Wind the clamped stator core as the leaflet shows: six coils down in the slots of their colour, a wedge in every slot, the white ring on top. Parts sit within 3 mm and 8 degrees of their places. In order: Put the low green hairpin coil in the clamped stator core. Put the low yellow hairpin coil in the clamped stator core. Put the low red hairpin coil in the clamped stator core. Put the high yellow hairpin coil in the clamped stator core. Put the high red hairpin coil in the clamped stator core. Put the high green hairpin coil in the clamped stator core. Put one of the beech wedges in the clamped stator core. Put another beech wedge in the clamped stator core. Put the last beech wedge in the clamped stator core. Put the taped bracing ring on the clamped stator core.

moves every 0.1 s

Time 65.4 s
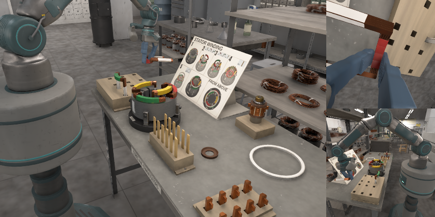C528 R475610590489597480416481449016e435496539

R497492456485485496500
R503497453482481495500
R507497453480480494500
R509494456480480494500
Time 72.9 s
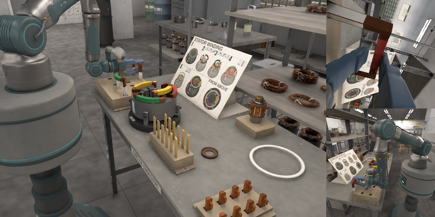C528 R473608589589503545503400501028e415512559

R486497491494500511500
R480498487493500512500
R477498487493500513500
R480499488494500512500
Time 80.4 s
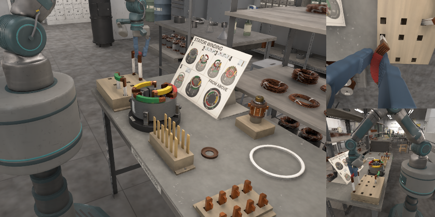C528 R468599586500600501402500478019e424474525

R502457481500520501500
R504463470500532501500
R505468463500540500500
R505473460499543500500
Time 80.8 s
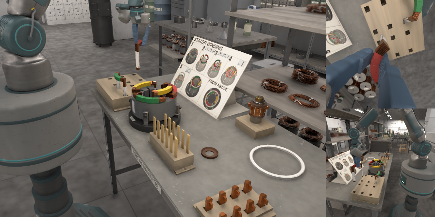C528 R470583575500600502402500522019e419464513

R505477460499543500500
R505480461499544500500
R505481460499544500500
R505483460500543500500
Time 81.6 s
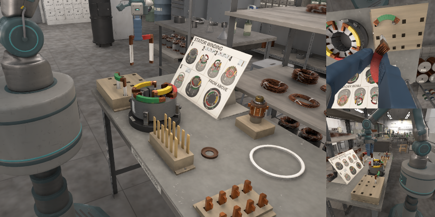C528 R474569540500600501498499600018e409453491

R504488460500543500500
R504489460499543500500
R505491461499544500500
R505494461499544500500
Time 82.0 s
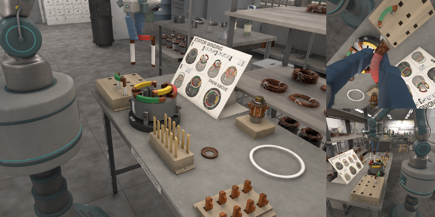C528 R476565523500600501560499580018e405450483

R505497461499543500500
R504501461499543500500
R504508461499542499500
R503518466499537499500
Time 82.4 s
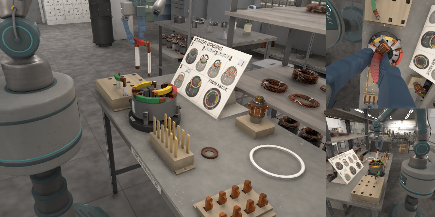C528 R478566506500600501596499527018e403450478

R503526474499529499500
R501530485499517500500
R499528494499507500500
R499516498
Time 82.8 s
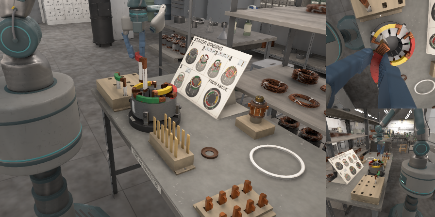C528 R479579499501600501600499498018e410451478

hold
hold
hold
hold
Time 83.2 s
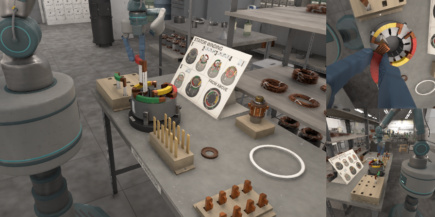C528 R479580498501600500600499498018e410452478

hold
R499498501
hold
R498498501
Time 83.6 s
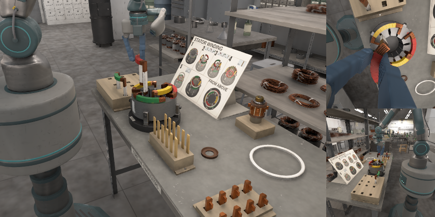C528 R479580499501600500600499498018e411452478

hold
hold
hold
R498502500500501500500
R497507500
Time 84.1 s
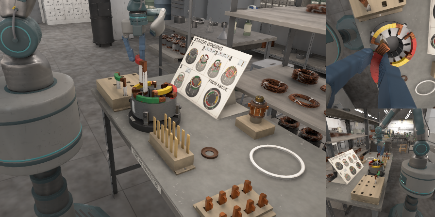C528 R479581499501600500600499497018e411452478

R497509500499501500500
R497508500
R497506500499500499500
R498504500
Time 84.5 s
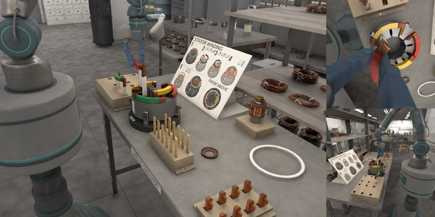C528 R478585499501600500600499496018e414453480

R499503500
R499503500
R499501500
hold
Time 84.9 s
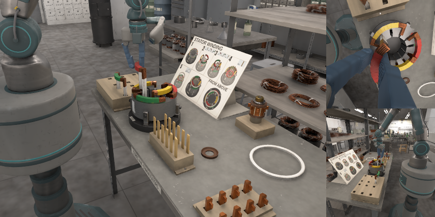C528 R478588499501600499600499496018e415453480

hold
hold
hold
R499508500
R499519500
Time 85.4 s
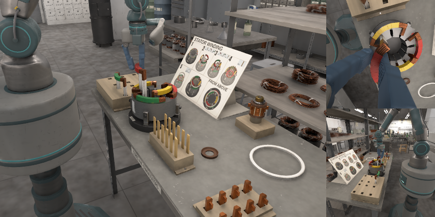C528 R478590499501600499600499496018e416454481

R499527500
R499528500
R498527500
R498525500
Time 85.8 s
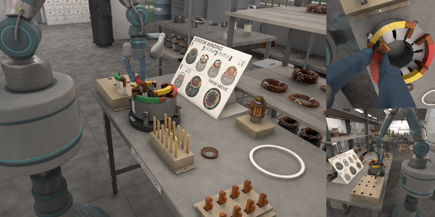C528 R478603499501600499600499496019e427459484

R498519499
R498513499
R498505500
hold
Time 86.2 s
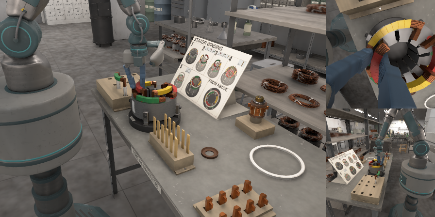C528 R478609499501600499600499496019e432462485

hold
hold
R501499499500500500515
R502497499500500500509
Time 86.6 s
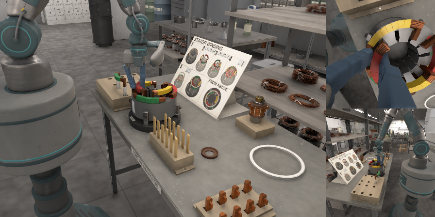C528 R478609499501600499600499496019e432462485

R501489500
R501480500
R498468501
R496460503
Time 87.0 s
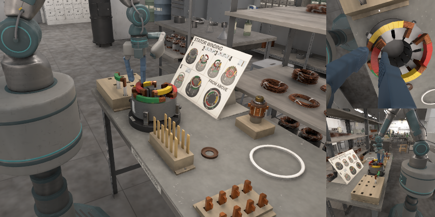C528 R479599499502600499600498496028e426458483

R491463510500498500500
R485473519500496500500
R478487530500495501500
R472499538500493501500
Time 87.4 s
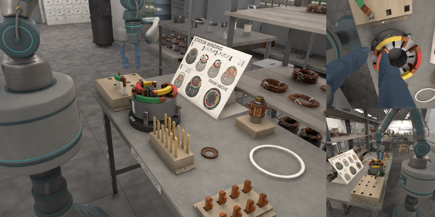C528 R473589507502600499600498501028e415453483

R470509541500492500500
R469514541501493500500
R469517540501493500500
R470519539501493501500
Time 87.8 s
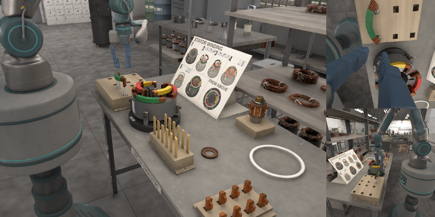C528 R460596528502600499599498514028e413455492

R471522539502493501500
R474525536502493500500
R480526526501495500500
R486526517501497501500
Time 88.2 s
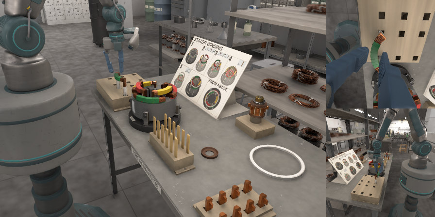C528 R450607542502600499597498522028e416460505

R492525507
R496522501
R498513498501500500500
R499504499
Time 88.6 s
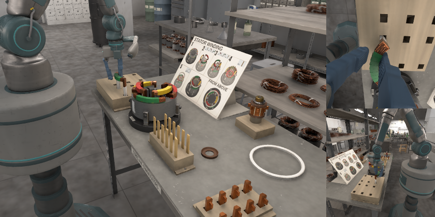C528 R449615543501600500597499523028e420465512

hold
hold
R500499500500500500472
hold
R499499499
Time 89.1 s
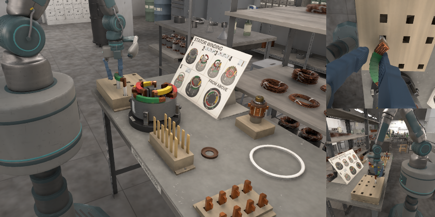C528 R449615543501600500597499523025e420465512

hold
hold
hold
R500491499
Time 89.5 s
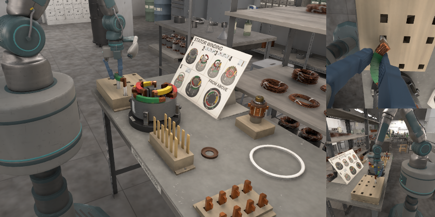C528 R448615543501600500597499523019e420465512

R500479499
R500466499
R500455500
R503451498500494499500
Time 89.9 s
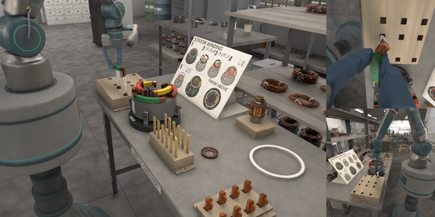C528 R449600543501600500597499524019e413458504

R508454495501483499500
R512461491500471500500
R517467489500462501500
R519472489500458500500
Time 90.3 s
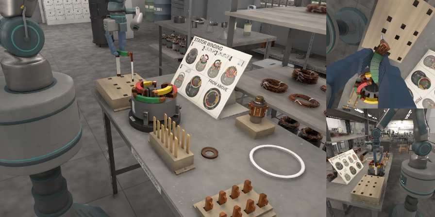C528 R455584539500600502576499565019e405452492

R519477488500457500500
R518480487500457499500
R519481487500457499500
R519482488500456500500
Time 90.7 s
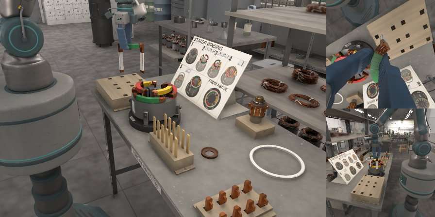C528 R463576533500600502520498598019e404451488

R519484488500456500500
R518485487500457499500
R518485487500457499500
R518486488500456499500
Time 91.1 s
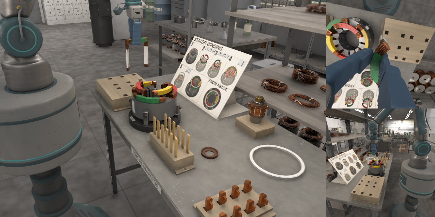C528 R472570528499600501456498590019e406451485

R519487488500456500500
R519487488500457500500
R519488487500457499500
R518489487500456499500
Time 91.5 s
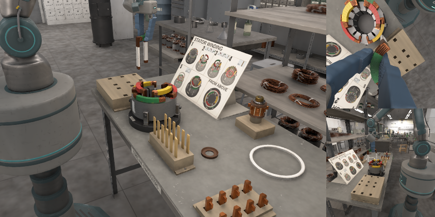C528 R480565522499600501410499544019e408452484

R518490488500456499500
R518492488500457499500
R519493488500457499500
R518495488500456500500
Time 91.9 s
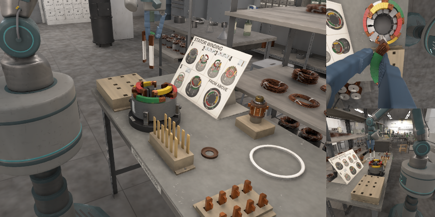C528 R489563517499600500402499479019e412453483

R518499488500456500500
R518505488500457499500
R517512488500458499500
R514522490500465500500
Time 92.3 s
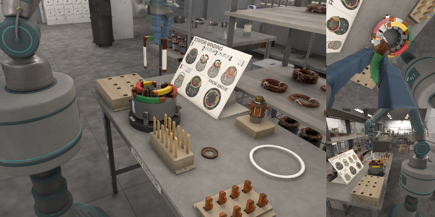C528 R497567512500600500434500425019e418455483

R509532494500476500500
R503536497500487500500
R499533498
R498522499
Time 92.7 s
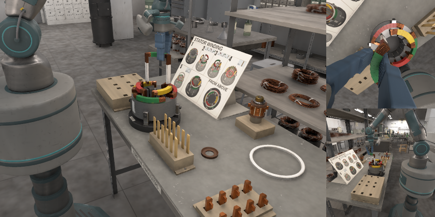C528 R499583510499600499448499415019e427459485

R498508500
hold
R498497500
hold
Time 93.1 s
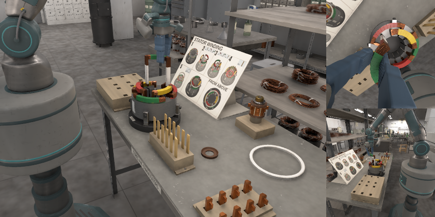C528 R499584510500600499447499415019e429460486

R499499500
R499502500501499501500
R499504500
R499503499
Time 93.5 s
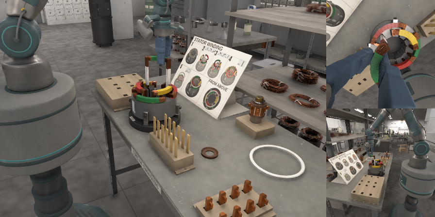C528 R499586510499600500448500415019e430461486

R499502499
R498502500
R498502500
hold
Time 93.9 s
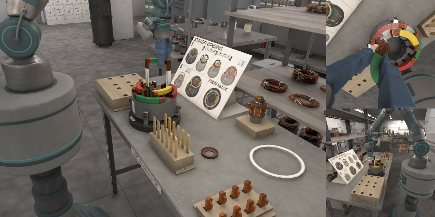C528 R499588510499600500448500415019e431461486

hold
hold
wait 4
R497508500
R497519500
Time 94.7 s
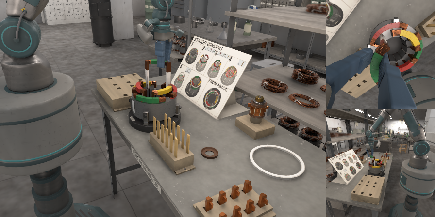C528 R499590510499600500448500415019e432462487

R498526500
R499528500
R498528499
R498525499
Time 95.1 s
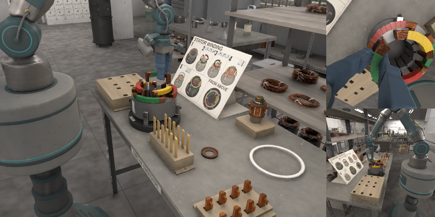C528 R499604510499600500448500415019e439467489

R498519500
R498512500
R498505500
hold
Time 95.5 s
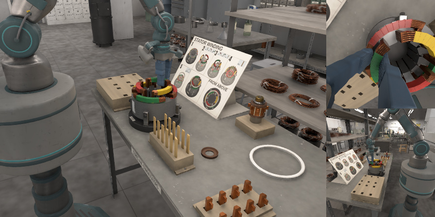C528 R499609510499600500448500415019e443470490

hold
hold
R497498498500500500515
R497497497500500500509
R497490497
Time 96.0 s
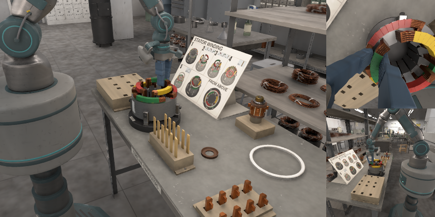C528 R499609510499600501448500415023e443470490

R497482497
R499473496500501500500
R500468493500502500500
R500471482500505500500
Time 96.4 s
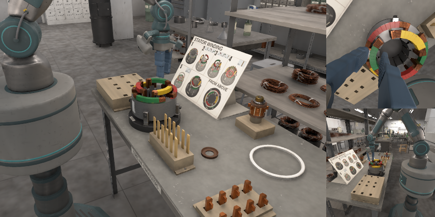C528 R499597507500600501446500416028e437465487

R500480470500509500500
R501491459500512500500
R502499454499513500500
R501506452499514501500
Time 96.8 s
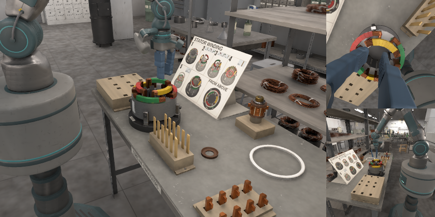C528 R500594489499600501432500427028e434462479

R501510453500514500500
R501513453500513500500
R500515454499513500500
R501517455499513500500
